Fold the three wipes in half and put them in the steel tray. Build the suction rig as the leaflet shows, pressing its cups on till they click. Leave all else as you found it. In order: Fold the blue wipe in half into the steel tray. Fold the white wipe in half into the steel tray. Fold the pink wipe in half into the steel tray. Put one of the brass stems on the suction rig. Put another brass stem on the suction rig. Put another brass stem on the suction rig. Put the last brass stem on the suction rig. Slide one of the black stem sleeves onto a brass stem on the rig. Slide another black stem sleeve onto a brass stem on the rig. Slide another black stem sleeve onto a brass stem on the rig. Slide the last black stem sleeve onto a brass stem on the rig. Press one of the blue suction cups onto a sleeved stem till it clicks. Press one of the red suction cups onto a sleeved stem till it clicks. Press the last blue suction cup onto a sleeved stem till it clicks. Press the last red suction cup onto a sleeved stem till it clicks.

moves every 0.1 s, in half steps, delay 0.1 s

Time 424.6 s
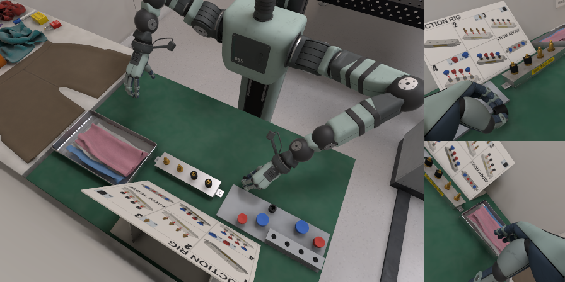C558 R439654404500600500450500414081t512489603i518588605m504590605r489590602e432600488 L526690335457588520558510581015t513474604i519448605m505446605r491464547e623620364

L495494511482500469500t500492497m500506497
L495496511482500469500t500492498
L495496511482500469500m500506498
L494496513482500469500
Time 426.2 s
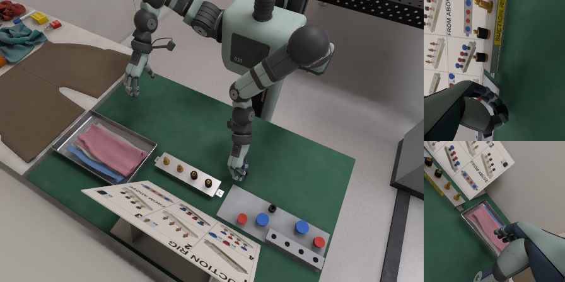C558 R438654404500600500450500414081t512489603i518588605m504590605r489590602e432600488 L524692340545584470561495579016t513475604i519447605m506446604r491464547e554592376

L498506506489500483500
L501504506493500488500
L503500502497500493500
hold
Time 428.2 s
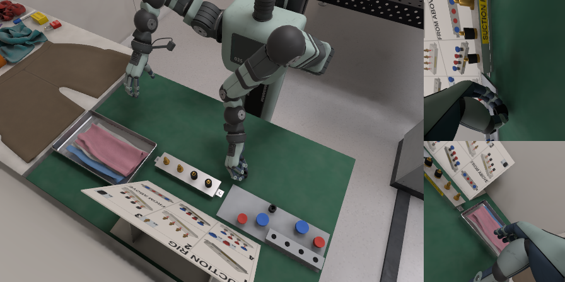C558 R438654404500600500450500414081t512489603i518588605m504590605r489590602e432600488 L524693341555576465560493580016t513475604i519447605m506446604r491464547e543596381

L503506499
L503508502
L503508502
L502508501
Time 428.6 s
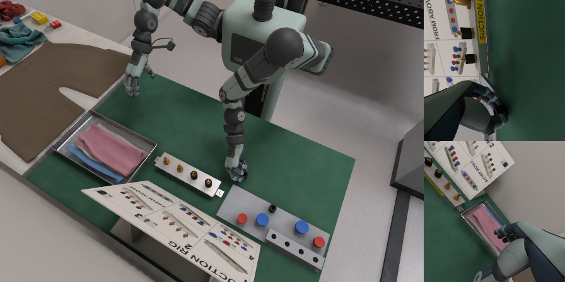C558 R438654404500600500450500414081t512489603i518588605m504590605r489590602e432600488 L524695341555576465560493580016t513475604i519447605m506446604r491464547e542597381

L502498501
hold
hold
hold
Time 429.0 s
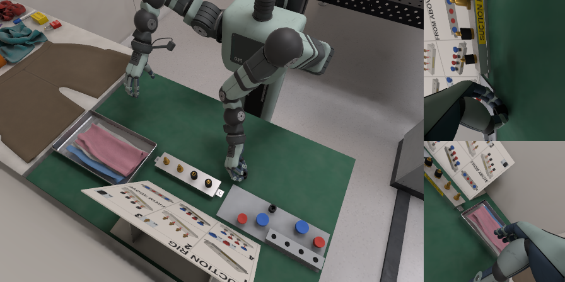C558 R438654404500600500450500414081t512489603i518588605m504590605r489590602e432600488 L524695341555576465560493580016t513475604i519448605m506446604r491464547e542597381

hold
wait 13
Lt499492498i501501500m499506498
hold
hold
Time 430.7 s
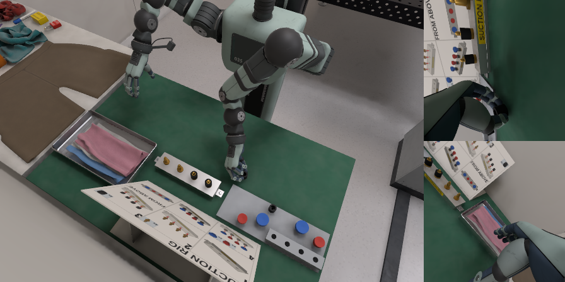C558 R438654404500600500450500414081t512489603i518588605m504590605r489590602e432600488 L524695341555576465560493580016t513475604i520448605m505446604r491464547e542597381

hold
Lt499495499m500504499
Lt499496499i500500499
hold
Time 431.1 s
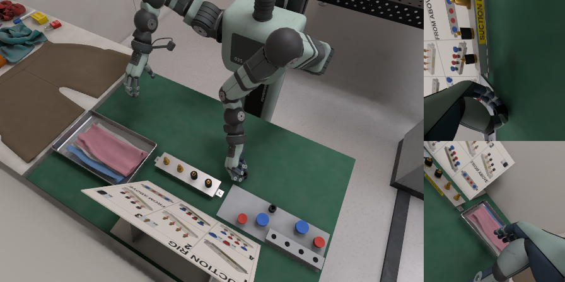C558 R438654404500600500450500414081t512489603i518588605m504590605r489590602e432600488 L524694341555576465560493580016t513475604i520448605m505446605r491464547e542597381

Lr500500501
Lt500494498i500501500m500505498
hold
hold
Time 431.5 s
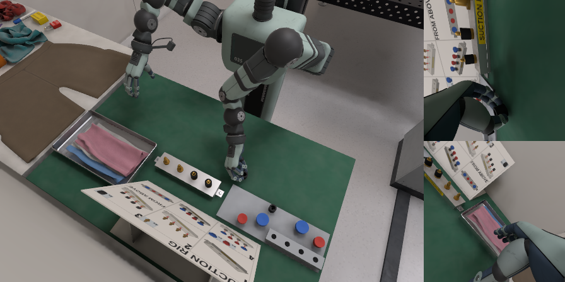C558 R438654404500600500450500414081t512489603i518588605m504590605r489590602e432600488 L524695341555576465560493580016t512475604i520447604m505446605r491464548e542597381

hold
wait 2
Lt500497499m500503499
Lt500500501i500499500m500501500
Lt500501500m500499500
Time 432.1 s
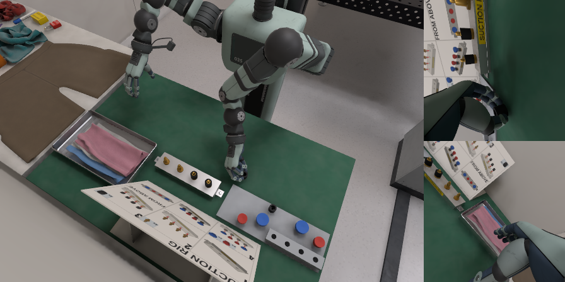C558 R438654404500600500450500414081t512489603i518588605m504590605r489590602e432600488 L524695341555576465560493580016t512475604i520448605m505446605r491464548e542597381

hold
Lt500501499i500498500m500498500
Li500497500
Lt500505500i500493500m500495500
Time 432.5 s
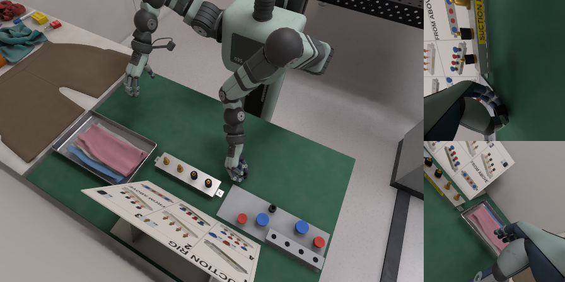C558 R438654404500600500450500414081t512489603i518588605m504590605r489590602e432600488 L524695341555576465560493580019t512477604i520447604m505444605r491464548e542597381

Lt500507501i500489501m500493500r500501503
Li500488501r500502505
Li500489501r500502506
Lt500502500i500491500
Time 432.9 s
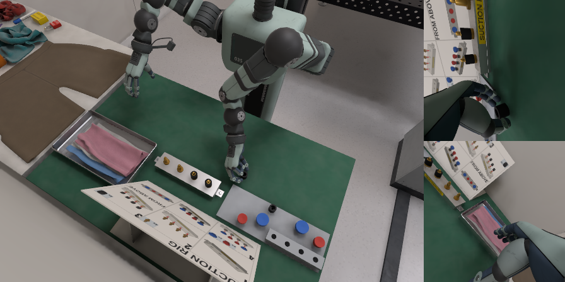C558 R438654404500600500450500414081t512489603i518588605m504590605r489590602e432600488 L524694341555576465560493580033t512483605i520438605m505437605r491465552e542597381

hold
Li501495500r500500501
Li501497501r500500501
Li501498501
Li501499501
L503500499501500503500i501500500
L504498498505498508500
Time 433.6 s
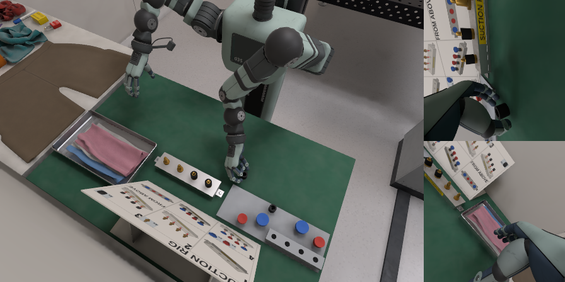C558 R438654404500600500450500414081t512489603i518588605m504590605r489590602e432600488 L524694341555576465560493580037t512484604i519433606m505437605r491466555e542597381

L506496499507496514500i501501500
L507494497510496521500i501501500
L508492495512496525500i500502500
L509490497514494526500i500502500
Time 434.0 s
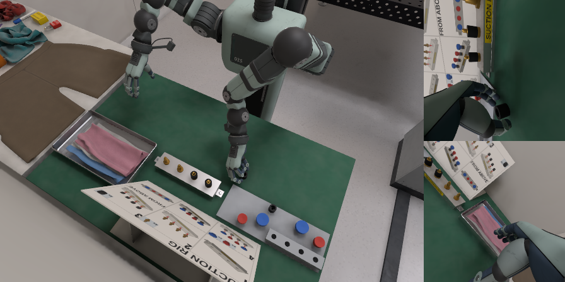C558 R438654404500600500450500414081t512489603i518588605m504590605r489590602e432600488 L524694341548582470559495581037t512484604i520434606m505437605r491466555e548595378

L508492498515494524500
L507496497515494524500
L506498494512494525500
L508498495512494525500
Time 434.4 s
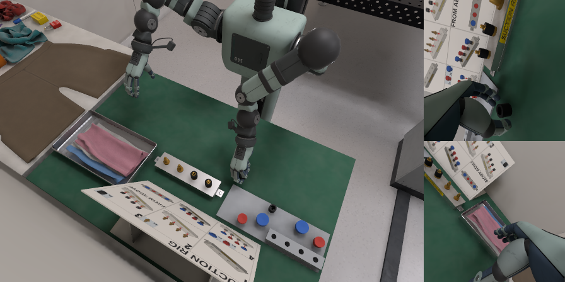C558 R438654404500600500450500414081t512489603i518588605m504590605r489590602e432600488 L525693340533593482556497583036t512484604i520436605m505437605r491466555e561592372

L509498497514496526500
L509498497514496526500
L509500497512494525500
L507502497510494521500
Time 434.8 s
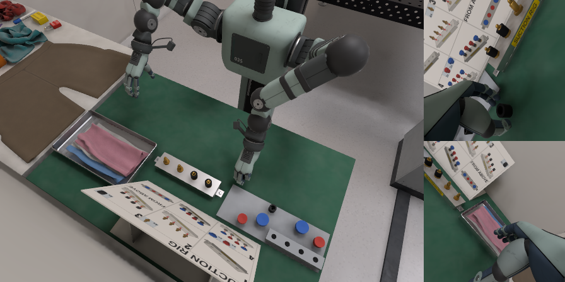C558 R438654404500600500450500414081t512489603i518588605m504590605r489590602e432600488 L525693340515599492553499585036t512484604i520436605m505437605r491466555e576593367

L504502498509496515500
L503500499507498512500
L504500501505498508500
hold
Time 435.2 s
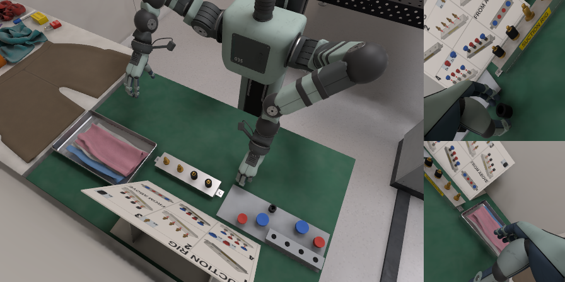C558 R439654404500600500450500414081t512489603i518588605m504590605r489590602e432600488 L526694340502600499550500587036t512484604i520436605m505437605r491466555e585596365

hold
hold
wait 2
L501498503
hold
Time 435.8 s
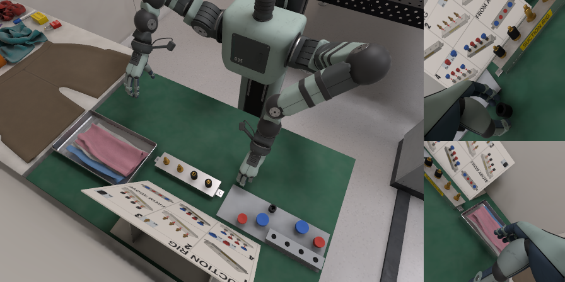C558 R438654404500600500450500414081t512489603i518588605m504590605r489590602e432600488 L526694340501600500550500587036t512484604i520436605m505437605r491466555e586596364

hold
hold
L502500501
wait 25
L499500502t500498500i500504500m500503500
L498502503501500503500t501496500i499503500m500502500
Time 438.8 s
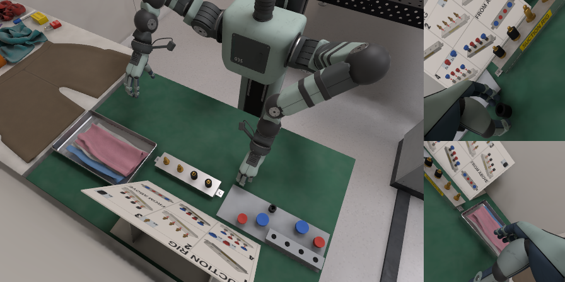C558 R439654404500600500450500414081t512489603i518588605m504590605r489590602e432600488 L526694340501600500550500587036t512484604i520436605m505437605r491466555e586596364

Lt500499500i500502500m500501500
L501502503t500498500i500502500m500501500
L499502504t500501500i500501500
L498502503t500499500
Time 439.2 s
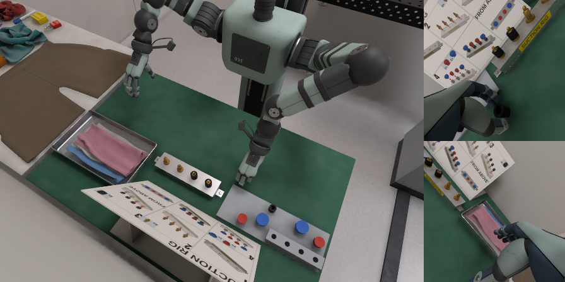C558 R439654404500600500450500414081t512489603i518588605m504590605r489590602e432600488 L525694340500600500550500587031t512482604i520439605m505439605r491466555e586596364

Lt501500500
Lt500499500
Lt500501500
Lt499500500
Lt500501500
Lt500499500
Lt501500500
Lt500497500i500503500m500502500
Lt500495500i500506500m500505500
hold
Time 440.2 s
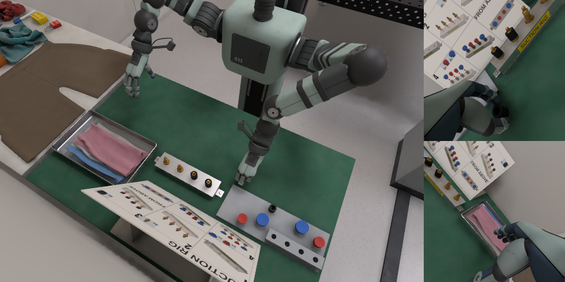C558 R439654404500600500450500414081t512489603i518588605m504590605r489590602e432600488 L525695340500600500550500587029t513482604i520440605m505440605r491466555e585597364

Lt500495500i500506500m500505500
Lt500496500i500504500m500505500
Lt500496500
Lt500497499i500502499m500501499
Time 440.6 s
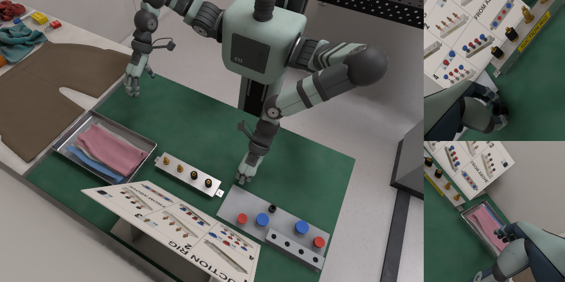C558 R439654404500600500450500414081t512489603i518588605m504590605r489590602e432600488 L525695340500600500550500587018t513477605i520447606m505445605r491466555e585597364

Lt501492497i499504498m500503498r500500498
Lt501487495i499506497m500505497
Lt501487496i499506498m500506498r500500497
hold
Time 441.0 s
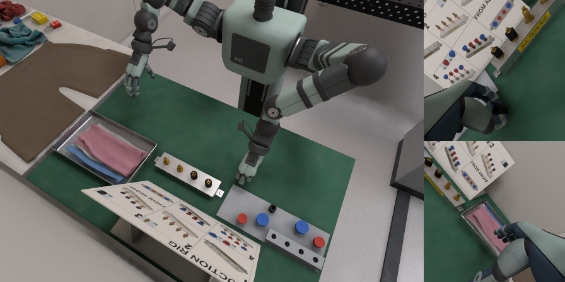C558 R439654404500600500450500414081t512489603i518588605m504590605r489590602e432600488 L525695340500600500550500587015t513475604i520448605m505446605r491466554e585597364

Li499506499m500506498r500500498
Lr500500498
Lr500500498
hold
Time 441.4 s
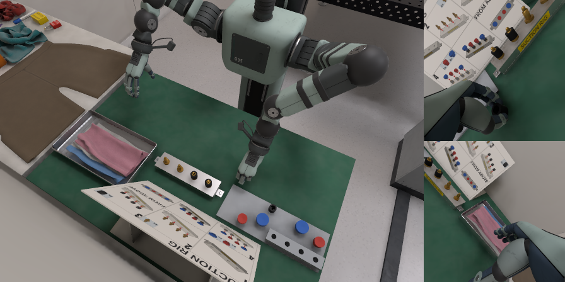C558 R439654404500600500450500414081t512489603i518588605m504590605r489590602e432600488 L525695340500600500550500587015t513475604i520448605m505446605r491466551e585597364

Lr500499498
hold
hold
Lr500499498
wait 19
Lt500489497m500507497
hold
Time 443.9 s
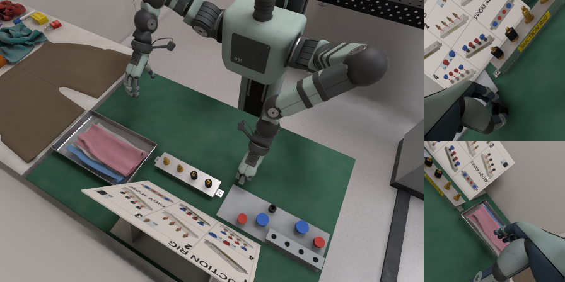C558 R439654404500600500450500414081t512489603i518588605m504590605r489590602e432600488 L525695340500600500550500587015t513475604i520448605m505446605r491464547e585597364

hold
L499486504
L497474505498500499500
L487468508e495486511
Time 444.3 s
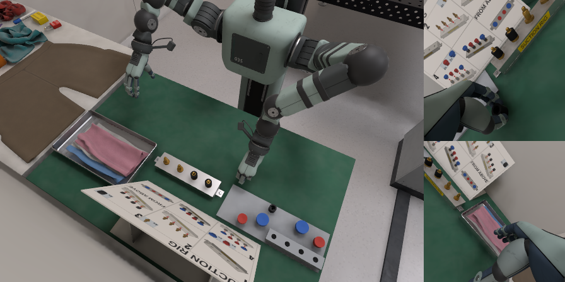C558 R439654404500600500450500414081t512489603i518588605m504590605r489590602e432600488 L524694341499600500550500587015t513475604i520449605m505446605r491464547e585596364

L476466511
L462468514
L451472516
L444476516
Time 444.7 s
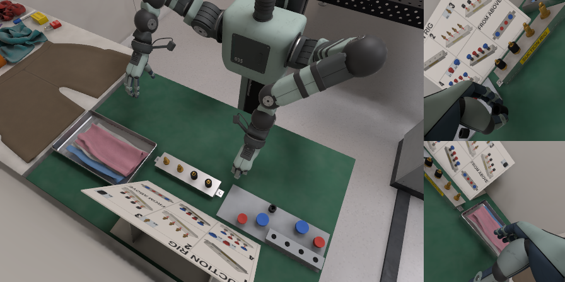C558 R439654404500600500450500414081t512489603i518588605m504590605r489590602e432600488 L519687342500600499550500587015t513475604i520449605m505446605r491464547e582592368

L440480515
L441482514
L442482512
L446484510
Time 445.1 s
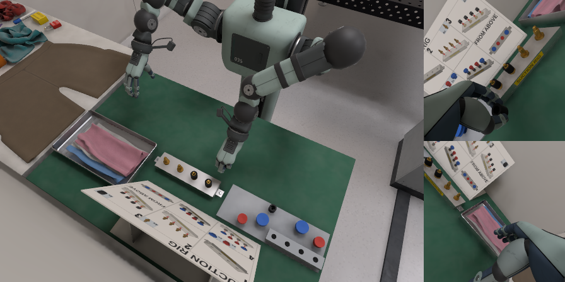C558 R438654404500600500450500414081t512489603i518588605m504590605r489590602e432600488 L506683345501600499550500587015t513475604i520449605m505446604r491464547e571590371

L446484505501500503500
L448484499
L447484497
L446486495
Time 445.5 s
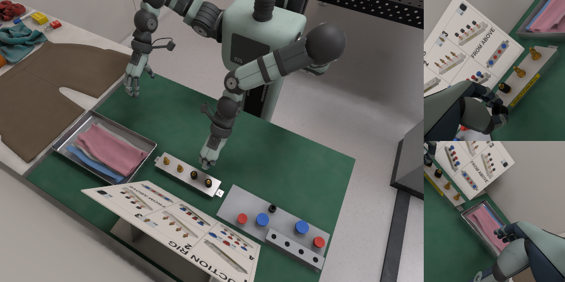C558 R438654404500600500450500414081t512489603i518588605m504590605r489590602e432600488 L494679346500600500550500587015t513475604i520449605m505446604r491464547e561590374

L445488497
L446492498
L446496498
L452502497
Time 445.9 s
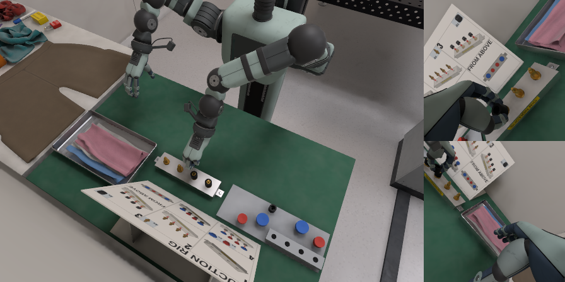C558 R438654404500600500450500414081t512489603i518588605m504590605r489590602e432600488 L481677345500600500550500587015t513475604i520449605m505446604r491464547e552593377

L461506498
L471506500
L480504501
hold
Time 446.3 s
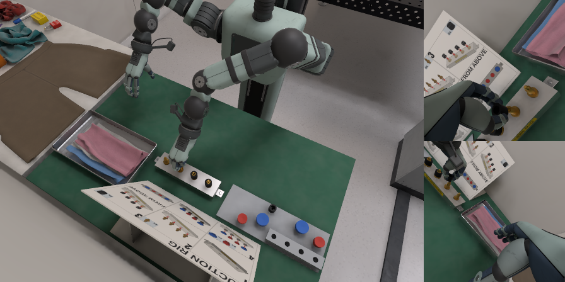C558 R438654404500600500450500414081t512489603i518588605m504590605r489590602e432600488 L472678344500600499550500587015t513475604i520449605m505446604r491464547e544597380

L500500500
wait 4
L504498501
hold
hold
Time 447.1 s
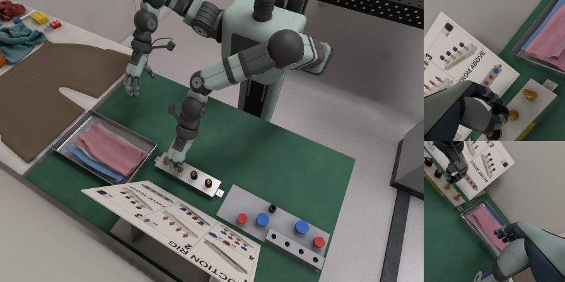C558 R438654404500600500450500414081t512489603i518588605m504590605r489590602e432600488 L470679344500600499550501587015t513475604i520449605m505446604r491464547e543598380

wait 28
L503500499
L503504499
L503508499
L503508499
L503508499
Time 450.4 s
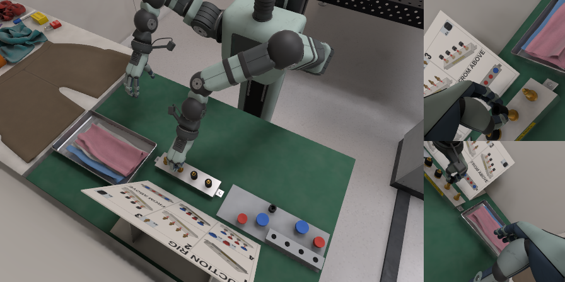C558 R438654404500600500450500414081t512489603i518588605m504590605r489590602e432600488 L471680344500600499550501587015t513475604i520449605m505446604r491464547e543598379

L503508499499500502500
L504508501
L504508501
L502508501
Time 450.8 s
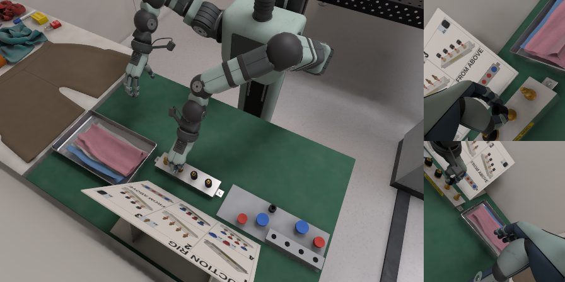C558 R438654404500600500450500414081t512489603i518588605m504590605r489590602e432600488 L471682344499600499550501587015t513475604i520449605m505446604r491464547e542599379

L502508501
L503508502
L503508502
L503508499
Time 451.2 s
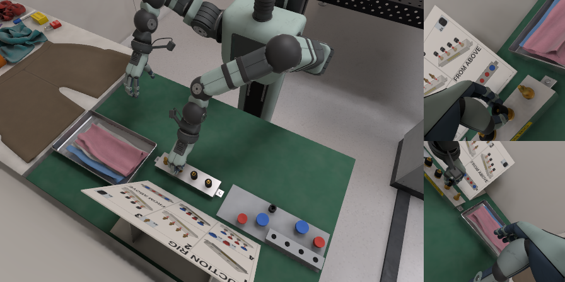C558 R438654404500600500450500414081t512489603i518588605m504590605r489590602e432600488 L471684344499600499550501587015t513475604i520449605m505446604r491464547e542600379

L503508499
L502508501
L503508502
L503506502
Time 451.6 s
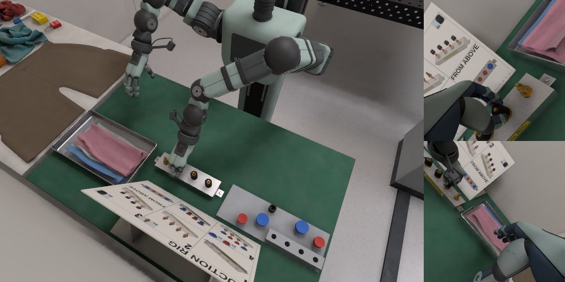C558 R438654404500600500450500414081t512489603i518588605m504590605r489590602e432600488 L471686344499600499550501587015t513475604i520449605m505446604r491464547e541601378

L502504501
L502504501
hold
hold
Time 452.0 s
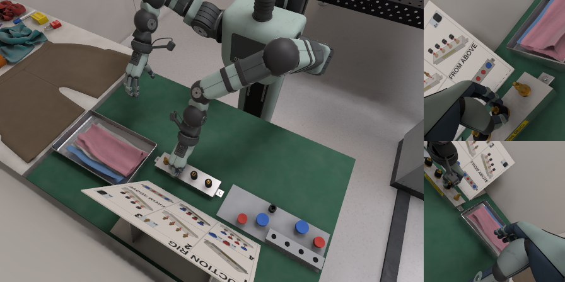C558 R438654404500600500450500414081t512489603i518588605m504590605r489590602e432600488 L470687344499600499550501587015t513475604i520449605m505446604r491464547e541602378

hold
hold
Lt501488497m499506498
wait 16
Lt500494498i500503499m500503499
Lt500499500i500501500m500501500
Lt500501500i500499500m500499500
hold
Lt500501500i500498500m500499500
Lt500501500m500498500
Lt500505500i500494500m500495500
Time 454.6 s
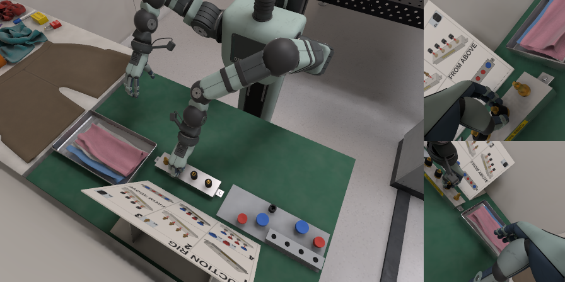C558 R438654404500600500450500414081t512489603i518588605m504590605r489590602e432600488 L470687344499600499550501587018t513477604i520447605m504445605r491464547e541602378

Lt500507500i500491500m500492500r500501504
Lm501494500
Lr500501505
Lr500501505
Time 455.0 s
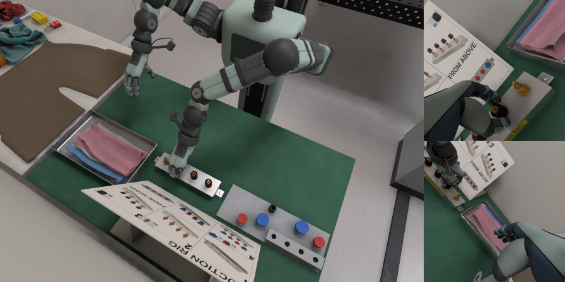C558 R438654404500600500450500414081t512489603i518588605m504590605r489590602e432600488 L471687344499600499550501587031t513482604i520439605m505438605r491465550e541602378

hold
hold
Lr500500501
L503492499
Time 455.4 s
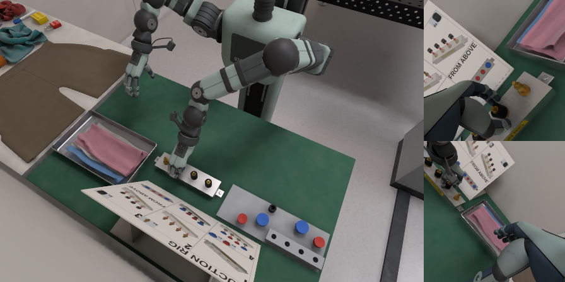C558 R438654404500600500450500414081t512489603i518588605m504590605r489590602e432600488 L471687344499600499550501587034t512484604i520438605m505437605r491466555e541602378

L503478499e507496497
L512462496502500501500
L527452489503500499500
L541458481504498498500
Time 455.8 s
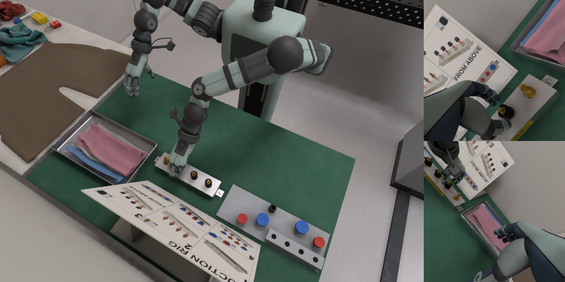C558 R438654404500600500450500414081t512489603i518588605m504590605r489590602e432600488 L472682343499600500550501587034t512484604i520438605m505437605r491466555e543600377

L549478477501496498500
L555496474500494500500
L559500472500490500500
L562500471500486500500
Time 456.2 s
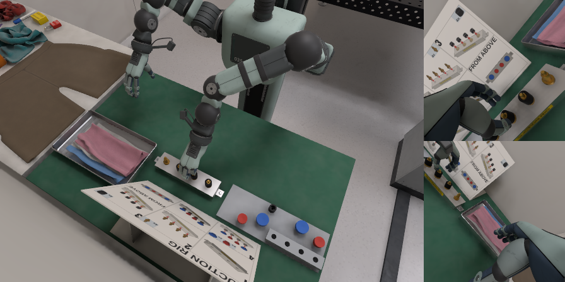C558 R438654404500600500450500414081t512489603i518588605m504590605r489590602e432600488 L482678338500600501547499588034t512484604i520438605m505437605r491466555e551595375

L563498470500484500500
L566498469500484500500
L567498470500482500500
L567500470500482500500
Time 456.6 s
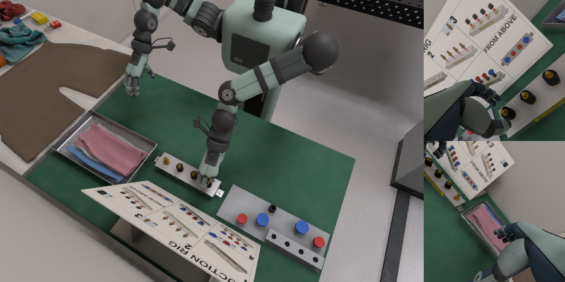C558 R438654404500600500450500414081t512489603i518588605m504590605r489590602e432600488 L496678331500600501536499593034t512484604i520438605m505437605r491466555e560593372

L565500471500482500500
L566500472500480500500
L570500474498476499500e531502489
L571502475499472497500
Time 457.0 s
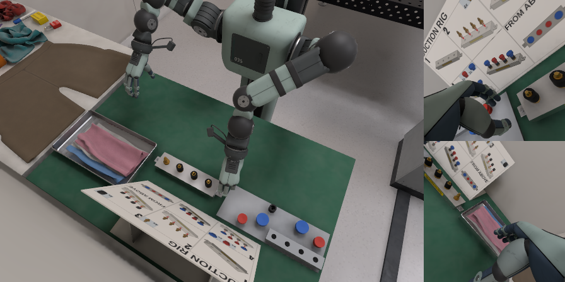C558 R438654404500600500450500414081t512489603i518588605m504590605r489590602e432600488 L510678325499600501522499598034t512484604i520438605m505437605r491466555e568592370

L571502475501472498500
L571504475500472500500
L570506477500472500500
L567506477500474500500
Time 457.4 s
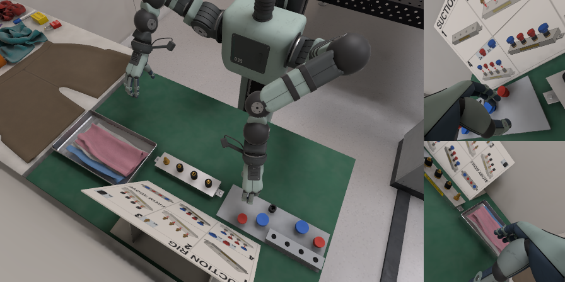C558 R438654404500600500450500414081t512489603i518588605m504590605r489590602e432600488 L525679319500600501500499600034t512484604i520438605m505437605r491466555e575592368

L565506478500476500500
L559508479500482500500
L552512479500488500500
L544518481500492500500
